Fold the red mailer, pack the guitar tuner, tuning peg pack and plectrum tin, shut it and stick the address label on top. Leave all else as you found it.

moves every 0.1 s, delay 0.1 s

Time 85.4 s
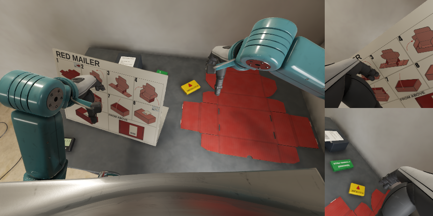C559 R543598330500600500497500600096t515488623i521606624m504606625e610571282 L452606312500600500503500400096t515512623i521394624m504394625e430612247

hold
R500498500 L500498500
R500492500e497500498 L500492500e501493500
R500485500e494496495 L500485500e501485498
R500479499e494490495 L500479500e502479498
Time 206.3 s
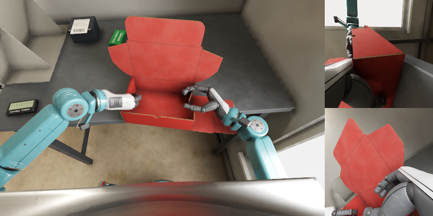C559 R523614320401511503501484599037t520524624i521575625m506576625e578613224 L472626331509569572401501511004t510463623i521445623m505444624e398599248

Lt500499500i500501500m500501500
Lt500501500i500499500m500499500
Lt501501500i500498500m500498500
Lt502500499i500497500m500497500
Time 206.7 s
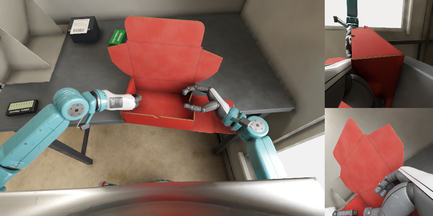C559 R523614320401511503501484599038t520523624i521575625m506576625e578613224 L473627330509571570401501512008t508467623i521445623m505444624e399599249

Lt502500499i500496500m500496500
Li500498500
Li500501500
Lt502499500
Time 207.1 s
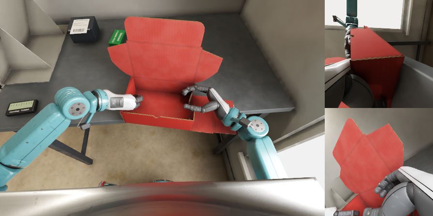C559 R523614320401511503501485599038t520522624i521575625m506576625e578613224 L473627330509572569401501512013t509469623i521441623m505440624e399599249

hold
Lt502498500
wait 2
R499499500m499500501 L498514502
R499492500t495495500i500501500m499501501 L498515501t501498499
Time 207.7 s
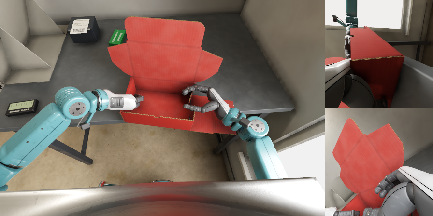C559 R523613319401511503501485599039t519522624i521575625m505576625e578613224 L473627330509572569401501512012t510469623i521443623m505440624e399599249

R499486501t496492500i500504500m499504500 Lt501497499
R499484502t499494500i500505500 L498514501t505501501i500494503m500498501
R500490502 L498508502t505498501i500495502m500499501
R500497501 L498502503504502500500t505494500i500499501m500501500
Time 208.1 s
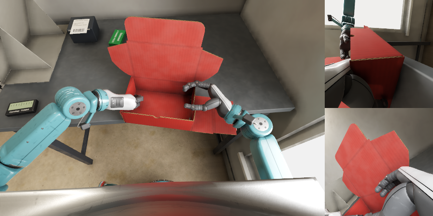C559 R523608319401511502501486599050t515514624i521580625m504580625e580612224 L473627330508572568401500512016t513469623i521439625m505439625e399599249

L498496504t503487497i500506498m500504499
L498492504t502484495i500509497m500505498
L499493502503501499500t501488496i500506498
Rm500501500 Lt500496499i500501500m500502500
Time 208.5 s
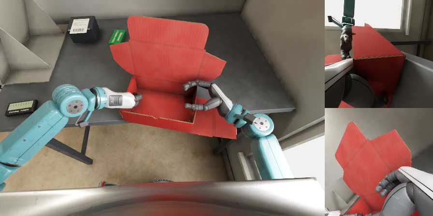C559 R523608319401510502501486599051t515514624i521580625m504580625e580612223 L472625331510571570401500513006t516463623i521443624m505441624e398597250

L500499500502501500500
Rm500501501 L500500500t500493498i499503499m500503499
Lt501485495i499509497m500506498
Lt502479491i499512495m500507496
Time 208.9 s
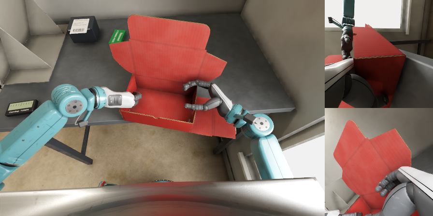C559 R523608319401510502501486599052t515513624i521580625m504581626e580612223 L472625331510569571401500514005t516463623i520444624m504442624e398597249

hold
L500501499500500499500t502478491i500513495m500508497
L500501497500497499500
Rm500500499 L500500496500494500500
L500500495500493500500
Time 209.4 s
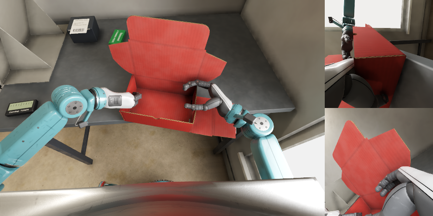C559 R523608319401510502501486599052t515513624i521580625m504581626e580612223 L472625330508569571401500511004t515462623i522444624m504442625e398599248

L499500494500493500500
L499500494500493500500
L499500494500492500500
L499500495500492500500
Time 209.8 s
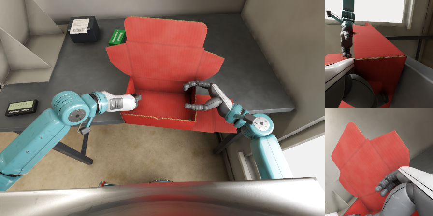C559 R523608319401510502501486599052t515513624i521580625m504581625e580612223 L472625328501570572400500501004t515462623i522444624m504442625e401602243

L499501495500493500500
L500500497500495500500
hold
L500500500
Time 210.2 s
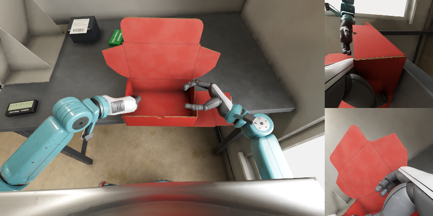C559 R523608319401510502501486599052t515513624i521580625m504581625e580612223 L471625326495570571400500492004t515462623i522444624m504442625e403604240

Lm501509496
hold
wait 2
L500500499
hold
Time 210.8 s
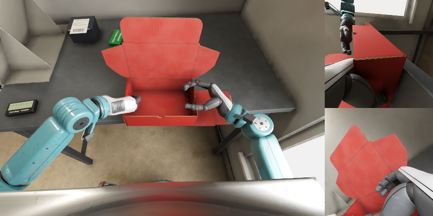C559 R523608319401510502501486599052t515513624i521580625m504581625e580612223 L471625326495570571400500492004t516462623i522444624m505442625e403604240

hold
hold
L499500499500498500500
L498500497500496500500
L498500496501495500500
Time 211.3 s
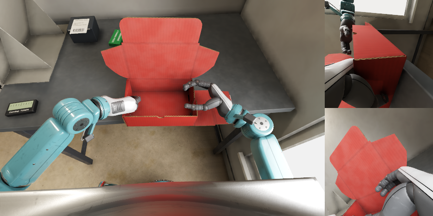C559 R523608319401510502501486599052t515513624i521580625m504581625e580612223 L471625325493570571401500489004t516462623i522444624m505442625e404604239

L498501496501495500500
L499502498
L500503499t502483494i499509497m500507497
L500503500t501494498i499503499m500502499
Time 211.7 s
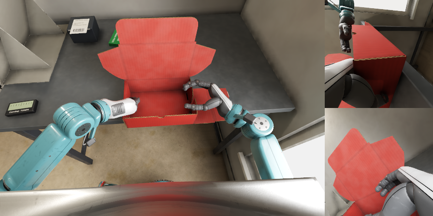C559 R523608319401510502501486599052t515513624i521580625m504581625e580612223 L470625324490569571401501485004t516462623i522444624m505442625e406606236

Lt500501500i500499500m500499500
Li500499500
Lt500501500i500498500m500498500
Lt500502500i500498500m500498500
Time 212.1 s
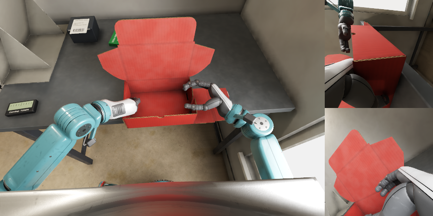C559 R523608319401510502501486599052t515513624i521580625m504581625e580612223 L470626324490569571401500485008t516465623i522442624m505441625e406606236

Lt500506500i500494500m500494500
Lt499508500i500492500m500494500
Li500494501m499495500
Lt499504501
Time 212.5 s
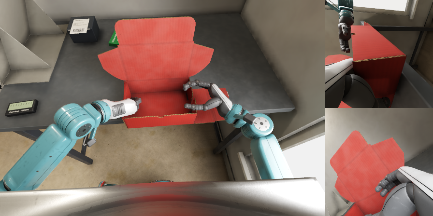C559 R523608319401510502501486599052t515513624i521580625m504581625e580612223 L470626324490569571401500485022t515472624i522435625m505434625e406606236

hold
Li499500500
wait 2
R519498492502499500500t500499500i500501500m500501500 L501481500497504500500t500505500i500495500m500495500e495495514
R538497484504498501500t500498500i500502500m500502500 L501462499493508500500t500502500i500497500m500497500e489489529
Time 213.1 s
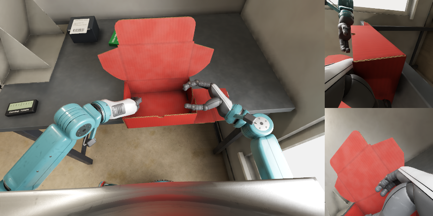C559 R526608318401511502500485599052t515513624i521581625m504581625e581612222 L470623324491570570401500487026t515474625i521433625m504433625e405605238

R547501478505498501500 L504453493489507499500t500507500i500492500m500492500
R545508475506500501500t500497500i500502500m500502500 L509457488485503498500t500502500i500498500m500498500
R540517472506504501500i500502500m500502500 L519469492483500498500t501507500i500493500m500494500
R534525469506508500500t500497500i500502500m500502500 L528483500483500498500t501502500i500499500m500499500
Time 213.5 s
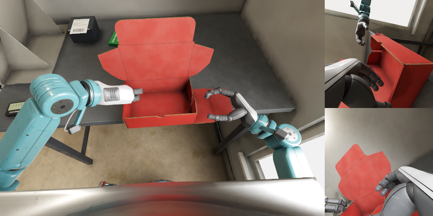C559 R544611307401509504502477597057t515511624i521583625m504583625e584609212 L475607320497583556400501493037t515479625i521427625m504427625e406601254

R526533467505511500500i500502500m500502500e488491464 L534497505484500498500t500507500i500493500m500493500
R519538466505514500500t500498500i500502500m500502500e492488465 L532508507485500498500t500501500i500499500m500498500
R515542470503514501500t500498500i500502500m500502500e492490474 L523525508490500499500t500507500i500494500m500493500
R513544476502512503500t500497500i500503500m500502500e486498488 L512539508t500510500i500490500m500490500
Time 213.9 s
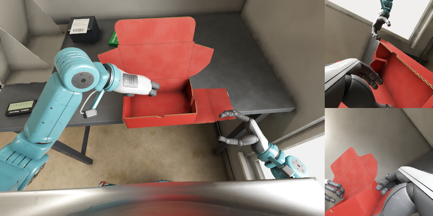C559 R553626295403508523520470593062t515509624i521585625m504585625e579605198 L487610322498592538400501493047t515484625i521422625m504422625e418601265

R512545487500508506500t500496500i500504500m500504500e487507507 L505546507t500512500i500488500m500488500
R510542497498504508500t500497500i500503500 L502544506m500492500
R506526501 L501537505
R502509501498500502500 L500529503
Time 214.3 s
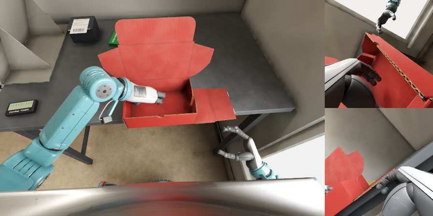C559 R558641291405500531530473592068t515505624i521589626m504589625e575608203 L489628325498593537400501493069t515495625i521411625m504411625e419605259

R500501500499500500500 L500516501
L498513500499500501500
L498512501
Lt503500500i503497500
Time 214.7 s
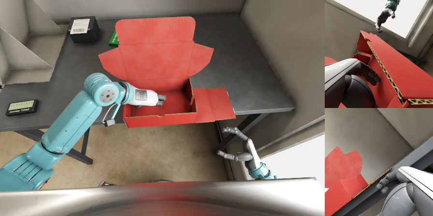C559 R558642292405500531530474592069t515505624i521589626m504589625e576608204 L489629325500592539400503493070t513496624i519412625m504411625e419605259

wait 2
Lt504500500i504497501
R501501502 Li504496501
hold
R500500502 Lt504500501
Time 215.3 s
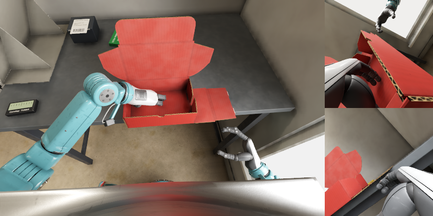C559 R558642292405500531530474592069t515505624i521589626m504589625e576608204 L489629326500592539400503493070t514496624i520412626m504411625e419605259

Li504496500
hold
R499501507 Li504495500
R498501516 Lt504500500
R497502523
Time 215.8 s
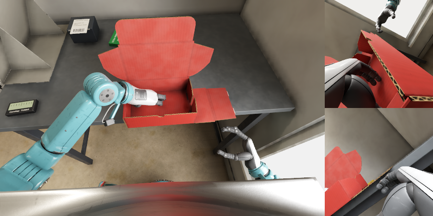C559 R557642295405500531530474592069t515505624i521589626m504589625e576609206 L489629326500592539400503493069t515496625i521412626m504411625e419605259

R497502526 Li504495500
R499498521503500498500 Lt504501500
R501489512508499494500 Li504494499
R503483505512499491500
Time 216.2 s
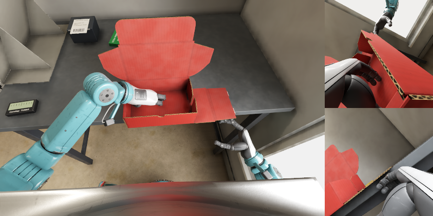C559 R557641302405501531529470591069t515505624i521589626m504589625e576611212 L489629326500592539400503493070t515496624i521411626m504411625e419605259

R504480503514500490500 Li503494499
R503481507515499490500
R499482514514497489500 Lt504501501i503494500
R498482519514496488500
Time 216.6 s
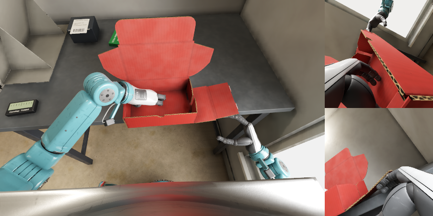C559 R558634305405509530521449583068t515505624i521588626m504589625e578611215 L489629326500592539400503492070t515495624i521411625m504411625e419605259

R497482520513495487500
R496482520513495487500e513500518 Li503494500
R494483520513495487500e513499520 Lt504502500
R493484520513494488500i501502500e511499522
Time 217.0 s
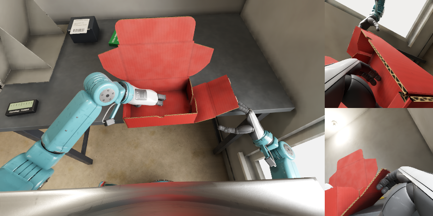C559 R557626312406522526504431572068t515505624i521587626m504589625e582611223 L489629326499592539400503493070t515496625i521410625m504411625e419605259

R491484519513493488500
R490485518513492488500i501503499
R490485518512491488500 Lt505501500i502497500
R489485519512491488500 Lt502498500i500502500m500501500
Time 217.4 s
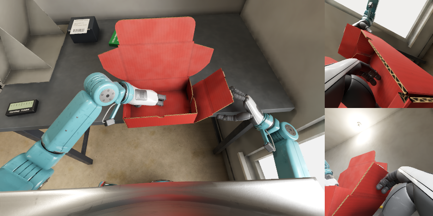C559 R553620320408534522484420557068t515505624i522588625m504589625e587611233 L489629326500592539400503493073t514496625i522407625m504411625e419605259

R486486518512490489500i500503500 Lt501494500i499506501m500502500
R484487518511489490500 Lt501493501i499507501
R482488517511488491500
R481488517511488491500 Lt503495501i501506501
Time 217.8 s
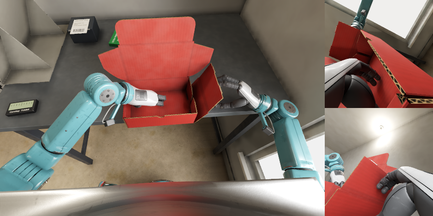C559 R547615327412545515463415539069t515505624i522590625m504589625e589608247 L489630325500592539400503493072t512496624i520407625m504412625e419605259

R480488517511488491500i499501500 Lt503495500
R478491516511487490500 Lt503493500i501507500
R476495512510487490500i499500501 Lt503491500i501508500m500501500
R474499509508487490500 Lt503492501
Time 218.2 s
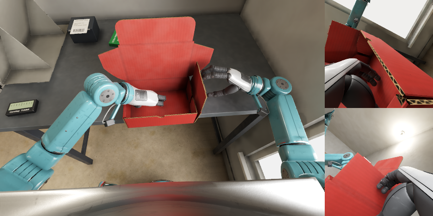C559 R539610333417555507446417516070t515505624i521590625m504589625e588604261 L489630325500592538400503493072t512497624i520408625m504412625e419605259

R473502507507487489500 Lt503494501i501507501m500499500
R473507506505489487500t500502500m500499500 Lt503495501i501506501
R474514504503490485500t500506500i500498500m500498500 Lt503496500i501505501
R479517503504494484500t501513500i500493500m500496500
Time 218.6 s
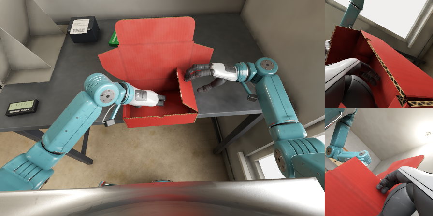C559 R528612335427568498432427498068t515506624i520589626m504588625e585600271 L489630325500592538400503493072t512497624i520408625m504412625e419605259

R488515502509498484500t501521498i500487499m500493500
R495511501513501486500t501515499i500490499
R497511500514502487500t499506500i500496500m500498500 Lt503497501i501504501m500499500
R496510500514503488500t498497500i501501500m500502500
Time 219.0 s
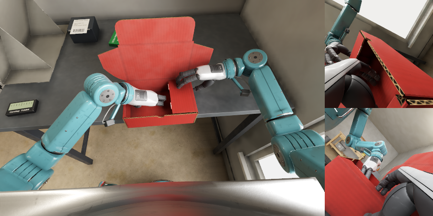C559 R525618335444583507417445487049t517517624i520582625m504582625e587600271 L489630325500592539400503493072t512497624i520408625m504412625e418605259

R496509500514503488500 Lt503497501
R498508499514504488500t498504499i500495499m500495500
R500507499514504488500t500506500i500494500 Lt503496500i501505500
R501507498513505487500 Lt503494500i501506500m500501500
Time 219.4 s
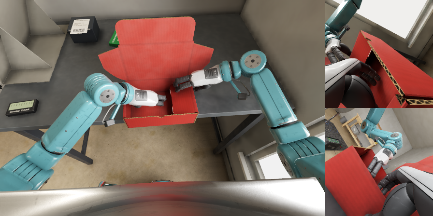C559 R525621335461588527408464482050t515516624i521581625m504581625e590602265 L489630325500592539400503493072t512497624i520408625m504411625e419605259

R502507499513506487500t501504500i500495500m500497500
R502508498513507488500t501504500i500495500m500497500 Lt503495501
R503508497513507488500t500504500m500497500 Lt503496501i501505501
R502510496514507489500i500496500m500497500 Lt503497501m500499500
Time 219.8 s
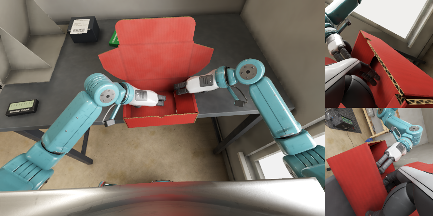C559 R526623335480586546402485485040t515522624i521577625m504576625e593603260 L489630325500592539400503493072t512497624i520407624m504412625e419605259

R500513495515507490500t500503500i500496500m500497500
R500511495513506493500t500504499i500495499m500497500 Lt503498501i501504501
R501504498509503497500t500505499i500494499m500497500
R503500501506501499500t500506499i500493499m500497500 Lt503498500
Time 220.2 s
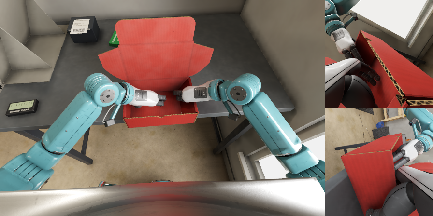C559 R526626333495577564400499493033t515526624i520574625m504573625e593606251 L489630325500592539400503493072t512497624i520408625m504411625e419605259

R504499502504500500500t500506499m500497499 Lt503495500i501506501m500501500
R504497503504500500500t500506499i500492499m500497499 Lt503492500i501507501m500502500
R504497503505500500500t500506499i500492499m500496500 Lt503493501
R503497503504500501500t500506499i500492499 Lt503495501i501506501m500501500
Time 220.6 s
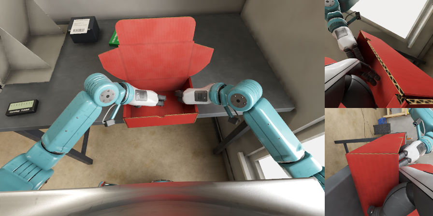C559 R528625333495572569400500493023t516532623i521571625m504569624e594606249 L489630325500592539400503493072t512496624i520407625m504412625e419605259

R502496503503500501500t500506499i500491499m500496500 Lt503496501m500499500
R502495503502500500500t500508498i500489498m500495499 Lt503497500i501505500
R501496502t500509497i500487497m500494498
R501496502t500510497i499487497
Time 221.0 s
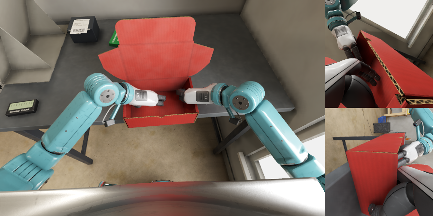C559 R528623334495570571400500492018t516534623i521569625m504566625e595606248 L489630325500592538400503493072t512497624i520407625m504412625e419605259

Rt500511497i499486497m500494499
Rt500512496i499485496 Lt503497501
R501497502t500514495i499484495m500494498 Lt503498501i501504501m500499500
Rt500515494i499483495m500493497
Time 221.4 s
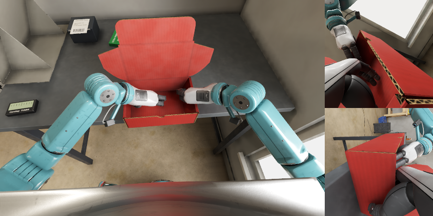C559 R528623334495570571400500492017t517535623i521568625m504565625e595605249 L489630325500592538400503493072t512497624i520407624m504412625e419605259

Rt500516494
Rt500517494i499482495m500493498
Rt500518493
R501496502t500519492i499481494m501492497
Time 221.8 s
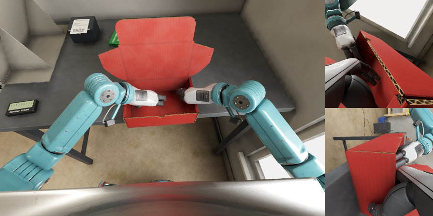C559 R528623334495570571400500492016t517535623i521568625m504564625e595605249 L490630325500592538400503493072t512496624i520407625m504411625e419605259

R501495502t500520492
hold
R501495502
Rt499521492i500481494m500491497
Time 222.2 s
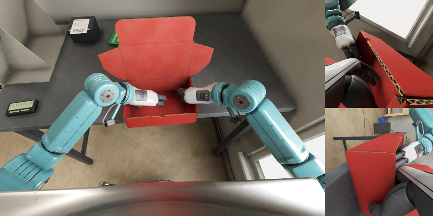C559 R528623334495570571400500492014t517536623i521566625m505563624e595605249 L490630325500592539400503493072t512496624i520407625m504411625e419605259

hold
hold
Rt499520491m500492497
Li502504501
